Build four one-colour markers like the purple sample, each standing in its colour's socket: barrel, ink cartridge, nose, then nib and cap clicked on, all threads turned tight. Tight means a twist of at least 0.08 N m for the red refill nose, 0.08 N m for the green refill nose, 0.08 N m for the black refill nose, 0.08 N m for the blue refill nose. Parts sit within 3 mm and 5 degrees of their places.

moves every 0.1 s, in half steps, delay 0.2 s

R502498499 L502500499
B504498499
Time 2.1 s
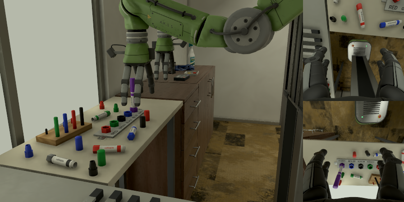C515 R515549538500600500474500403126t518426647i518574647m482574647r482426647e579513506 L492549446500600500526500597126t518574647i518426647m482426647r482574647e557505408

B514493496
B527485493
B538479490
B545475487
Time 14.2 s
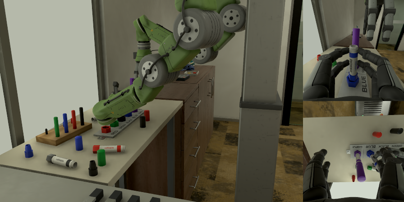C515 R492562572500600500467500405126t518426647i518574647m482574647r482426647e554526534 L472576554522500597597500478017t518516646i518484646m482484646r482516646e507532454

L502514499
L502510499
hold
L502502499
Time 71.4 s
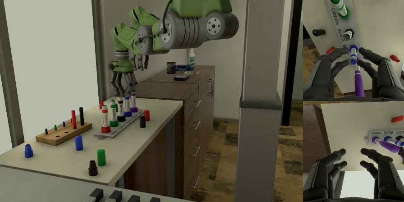C515 R486550603500600500467500405035t518474647i518526646m482526646r482474646e538511551 L469570551500600500417500556024t519520647i518480647m482481646r482519646e504511482

L495470491
L487472482500496500500
L470482462500484500500
L451492441500470500500
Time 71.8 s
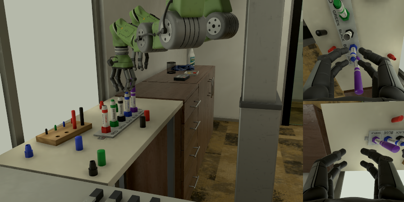C515 R486550603500600500467500405035t518474647i518526646m482526646r482474646e538511551 L468565550500600500417500555024t519520647i518480647m482480646r482519646e504509482

L435500422500456500500e482512462
L425504412500444500500
L421508407500438500500
L421510407498438501500
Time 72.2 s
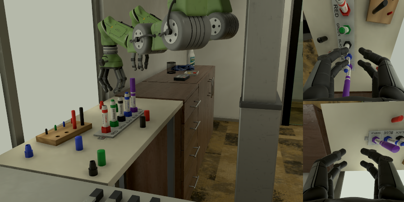C515 R486550603500600500467500405035t518474647i518526646m482526646r482474646e538511551 L457564537500600500405500531024t519520647i518480647m482480646r482519646e501510475

L423512409498438501500
L425514412500440500500
L431514420500448500500
L443514432498458501500
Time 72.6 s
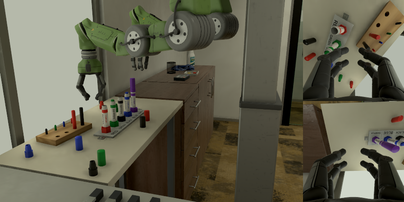C515 R486550603500600500467500405035t518474647i518526646m482526646r482474646e538511552 L439566517500600500401500484024t519520647i518480647m482480646r482519646e497511466

L459512450498472501500
L473512467499486503500
L486508480
L495506491
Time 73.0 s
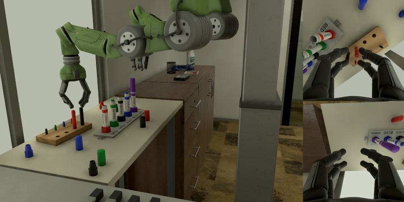C515 R486550603500600500467500405035t518474647i518526646m482526646r482474646e538511552 L427570504501600500410501457024t519520647i518480647m482480646r482519646e492511462

L501504497500500500500
hold
hold
L501498497
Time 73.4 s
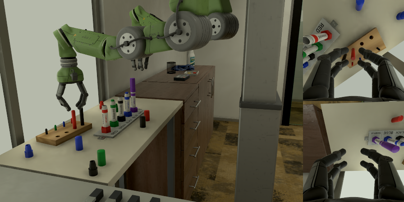C515 R486550603500600500467500405035t518474647i518526646m482526646r482474646e538511552 L426571502500600500410500456024t519520647i518480647m482480646r482519646e491512461

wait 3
L503512498
L503524498
L501526497
L499522498
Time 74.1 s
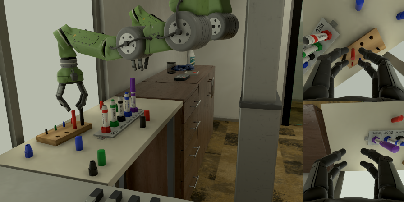C515 R486550603500600500467500405035t518474647i518526646m482526646r482474646e538511552 L426572502500600500410500456024t519520647i518480647m482480646r482519646e491512461

L502516499
L503508498
hold
hold
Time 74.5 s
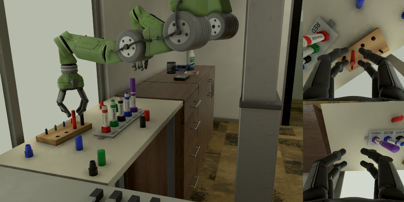C515 R486550603500600500467500405035t518474647i518526646m482526646r482474646e538511552 L426577502500600500410500457024t519520647i518480647m482480646r482519646e491514461

hold
Lm500505499r500494498
Lm500506498
Lm500506498r500494498
Lm500506498r500494498
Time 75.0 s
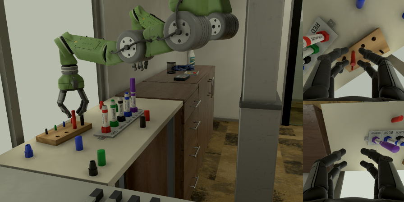C515 R486550603500600500467500405035t518474647i518526646m482526646r482474646e538511552 L426578502500600500410500457024t519520647i518480647m482482646r482517646e491515461

Lm500506498r500494498
hold
hold
hold
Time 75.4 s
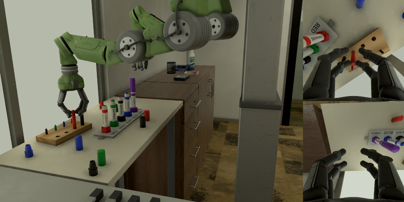C515 R486550603500600500467500405035t518474647i518526646m482526646r482474646e538511552 L426578502500600500410500456024t519520647i518480647m482486645r482513644e491515461

hold
L501486497
L501470497
L503454498
L508442498
L530434496500508500500
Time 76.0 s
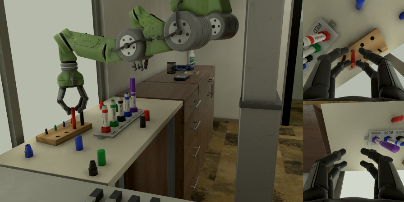C515 R486550603500600500467500405035t518474647i518526646m482526646r482474646e538511552 L426574502500600500410500456024t519520647i518480647m482486645r482513644e491513461

L558428496500516500500
L581424496500522500500e552484481
L596424494499526498500e557494478
L594438493499524498500e549500480
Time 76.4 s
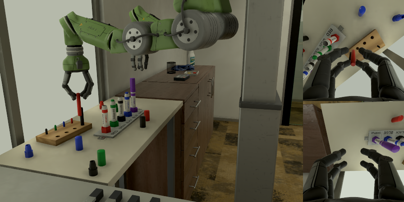C515 R486550603500600500467500405035t518474647i518526646m482526646r482474646e538511552 L434559502499600500407499464024t519520647i518480647m482486645r482513644e496509459

L579454495499520498500e538500482
L554476496500514496500e527500486
L533496497e515502491
Re500498500 L517506497499502498500e505508497
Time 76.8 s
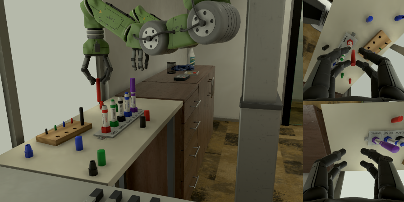C515 R486550603500600500467500406035t518474647i518526646m482526646r482474646e538511552 L453546501498600501402498479024t519520647i518480647m482486645r482513644e508509454

Re500496500 L506508499e500510500
Re500496500 Le497506502
hold
hold
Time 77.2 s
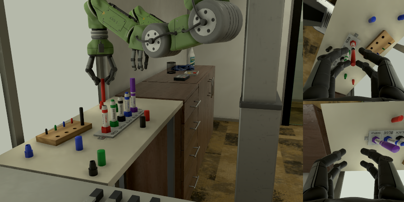C515 R486550603500600500467500405035t518474647i518526646m482526646r482474646e538511552 L455547501499600500402499481024t519520647i518480647m482486645r482513644e510510452

hold
hold
L502508496
L505516497
L505518497
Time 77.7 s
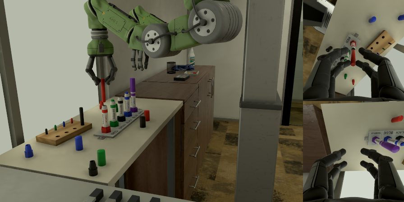C515 R486550603500600500467500405035t518474647i518526646m482526646r482474646e538511551 L456548501500600500402500481024t519520647i518480647m482486645r482513644e510511453

L503520498
L501530497
L501544497
L502558499
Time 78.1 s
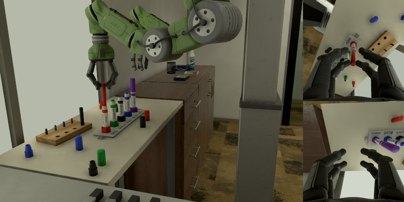C515 R486550603500600500467500405035t518474647i518526646m482526646r482474646e538511551 L456552501500600500402500481024t519520647i518480647m482486645r482513644e511514452

L502566499e508530493
L501556497
L501540497
L502522499
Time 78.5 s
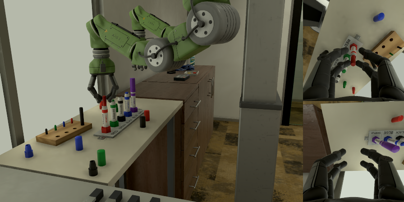C515 R486550603500600500467500405035t518474647i518526646m482526646r482474646e538511551 L456566501500600500402500481024t519520647i518480647m482486645r482513644e512520451

L503510498
hold
L501502497
hold
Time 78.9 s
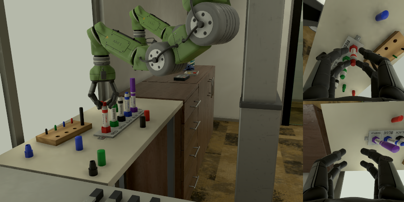C515 R486550603500600500467500405035t518474647i518526646m482526646r482474646e538511551 L456570501500600500402500481024t519520647i518480647m482486645r482513644e513523450

L502500499
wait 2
Lm500498500r500502500
hold
Lm500498499r500502499
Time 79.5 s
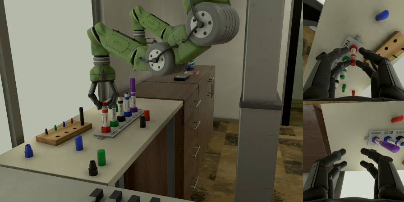C515 R486550603500600500467500405035t518474647i518526646m482526646r482474646e538511551 L456570501500600500402500481024t519520647i518480647m482486645r482513644e513523450

Lm500498499r500502499
Lm500497500r500502500
Lm500496501r500505501
Lm500498501
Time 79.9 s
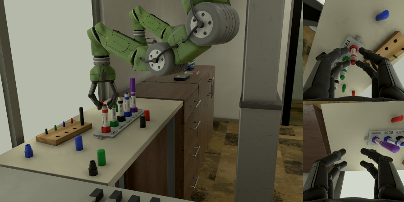C515 R486550603500600500467500405035t518474647i518526646m482526646r482474646e538511551 L456570501500600500402500481024t519520647i518480647m482484644r482515643e513523450

Lr500502501
Lm500500501r500500501
Lr500499501
hold
Lm500500501r500500501
L501496497r500501501
L501484497
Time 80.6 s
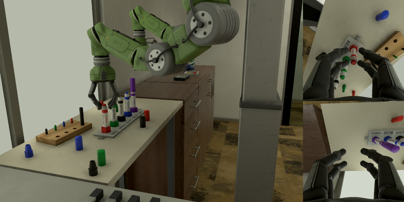C515 R486550603500600500467500405035t518474647i518526646m482526646r482474646e538511551 L456570501500600500402500481023t519520647i518480647m482481646r482518645e513523450

L501472497
L494468501500496500500
L480472510500490500500
L453488523500472500500
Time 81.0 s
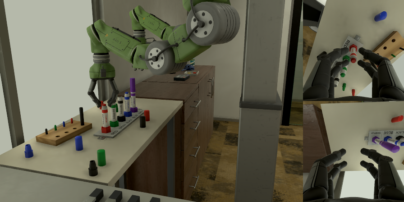C515 R486550603500600500467500405035t518474647i518526646m482526646r482474646e538511551 L456567501499600500402499481023t519520647i518480647m482481647r482519646e512522451

L428506536500454500500
L418520542502446499500
L421524540503446501500
L442524528501460502500
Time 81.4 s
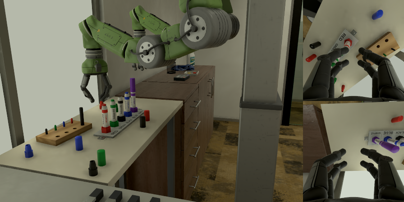C515 R486550603500600500467500406035t518474647i518526646m482526646r482474646e538511551 L446565506500600499408500461024t519520647i518480647m482481647r482519646e504518457

L465520516501476502500
L487514505
L497508499502496503500
hold
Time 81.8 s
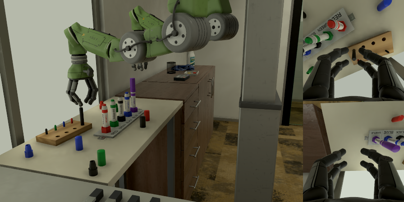C515 R486550603500600500467500405035t518474647i518526646m482526646r482474646e539511551 L433570513501600500423501436023t519520647i518480647m482481647r482519646e493515465

hold
hold
hold
L502500499
